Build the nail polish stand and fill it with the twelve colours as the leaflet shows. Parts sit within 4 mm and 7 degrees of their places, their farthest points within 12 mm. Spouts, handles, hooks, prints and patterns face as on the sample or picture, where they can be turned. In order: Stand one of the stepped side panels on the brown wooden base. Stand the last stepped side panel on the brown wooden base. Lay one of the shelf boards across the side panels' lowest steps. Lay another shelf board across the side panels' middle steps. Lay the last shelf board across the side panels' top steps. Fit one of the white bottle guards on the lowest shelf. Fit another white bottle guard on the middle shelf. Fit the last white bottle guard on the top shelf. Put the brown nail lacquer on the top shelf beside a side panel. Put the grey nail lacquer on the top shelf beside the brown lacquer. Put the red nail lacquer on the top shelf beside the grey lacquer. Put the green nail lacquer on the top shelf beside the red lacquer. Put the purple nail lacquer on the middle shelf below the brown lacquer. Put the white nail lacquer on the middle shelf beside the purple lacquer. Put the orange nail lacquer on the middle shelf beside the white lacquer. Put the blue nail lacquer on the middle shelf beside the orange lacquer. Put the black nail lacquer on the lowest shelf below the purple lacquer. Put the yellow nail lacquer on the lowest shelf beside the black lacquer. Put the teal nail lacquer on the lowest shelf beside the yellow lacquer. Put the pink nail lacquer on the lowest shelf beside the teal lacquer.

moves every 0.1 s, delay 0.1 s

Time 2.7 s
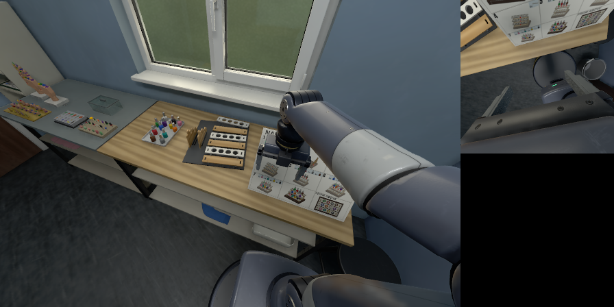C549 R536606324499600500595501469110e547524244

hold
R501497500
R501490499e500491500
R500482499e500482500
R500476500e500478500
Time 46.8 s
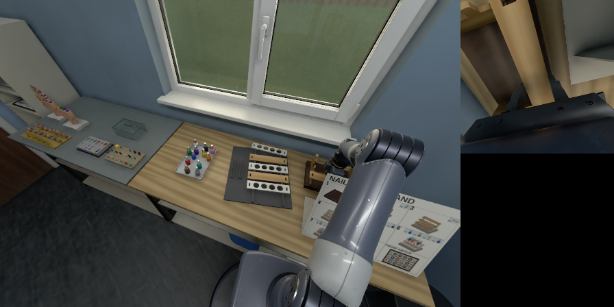C549 R623682367499600501467500406047e589569311

hold
hold
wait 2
R499499500
hold
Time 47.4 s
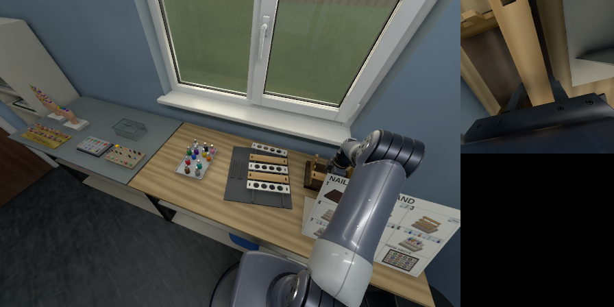C549 R625682367500600500466500406047e589570311

R499499499
hold
hold
R500506499
R500512499
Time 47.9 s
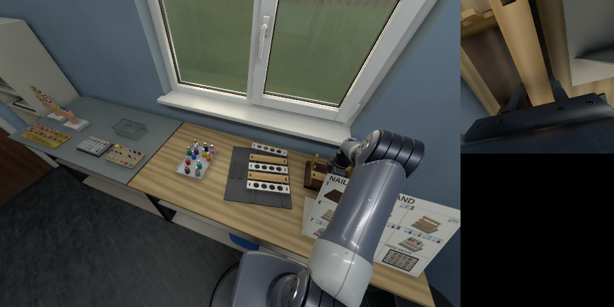C549 R624682367500600500466500406047e589570311

R500513499
R500510499
R500509500
R500510500
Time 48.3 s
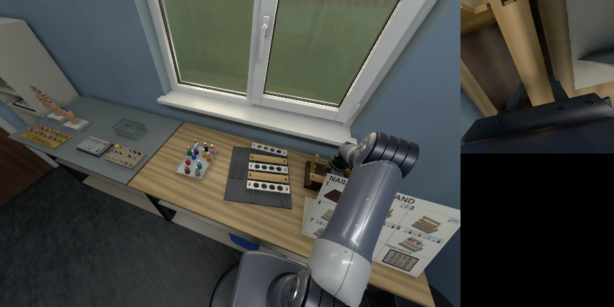C549 R624687367500600500466500406047e590573312

R499510499
R499509499
R500505499
hold
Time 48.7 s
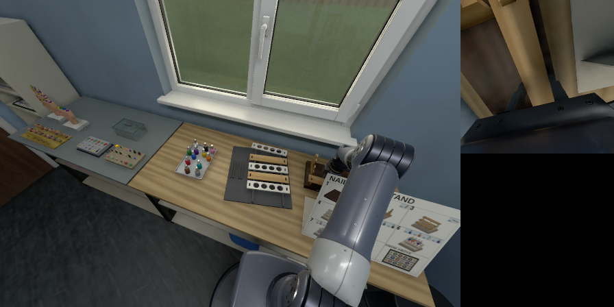C549 R624692367500600500466500406047e591576314

hold
hold
R500500499500500501510
hold
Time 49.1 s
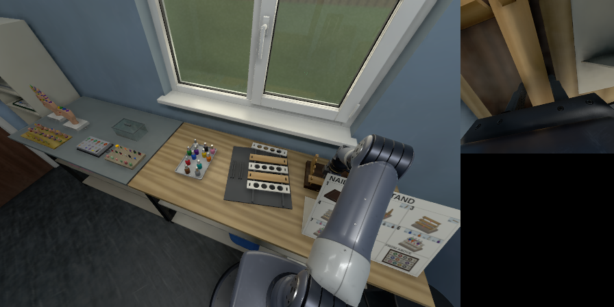C549 R624692367500600500466500406047e591576314

hold
hold
R499493499
R498482500
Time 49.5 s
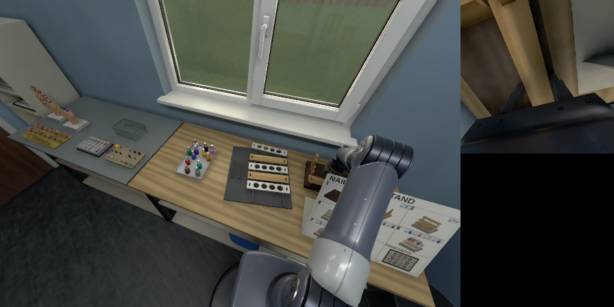C549 R624691367499600500466500406057e591576313

R492473501500499500500
R481469502500498500500
R468473504500498499500
R455484507500497500500
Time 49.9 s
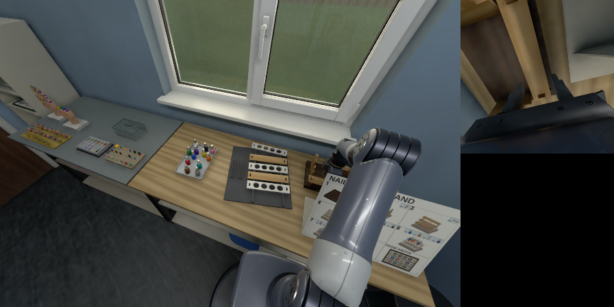C549 R619681368500600500468500405057e588569312

R448495508500496500496
R447503508500496500500
R446507508500496500500
R446509509500496500500
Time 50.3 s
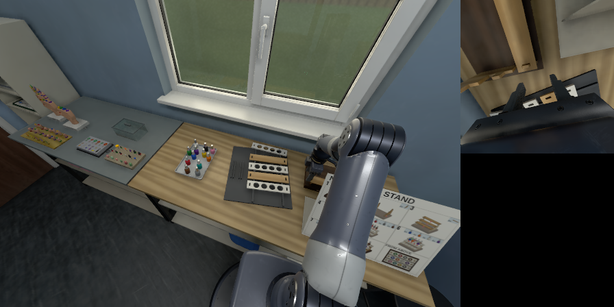C549 R593680372500600500474500404053e573563314

R447508508500496500500
R447509508500496501500
R447509508501496501500
R448509508501496500500
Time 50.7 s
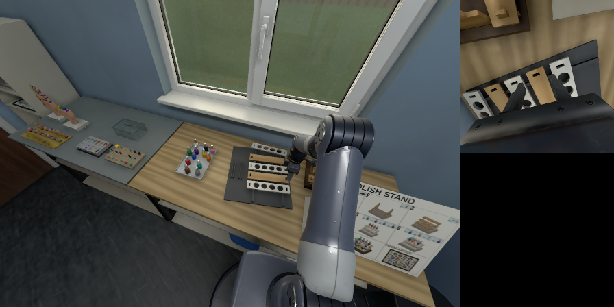C549 R573684375500600500479500402053e564563318

R448508508500496500500
R450508508500496501500
R457506506500497501500
R470505504500498500500
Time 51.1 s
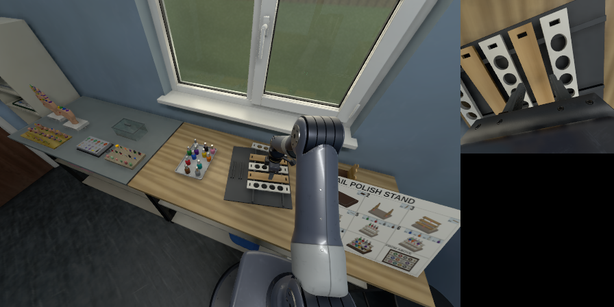C549 R551688379500600500485500401053e551566321

R483502502
R493500501501499501500
hold
R501499499500500500500
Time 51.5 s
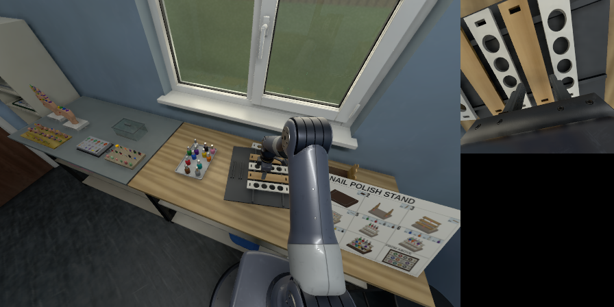C549 R544689380500600500487500401053e546567322

hold
hold
R501506498
R501512498
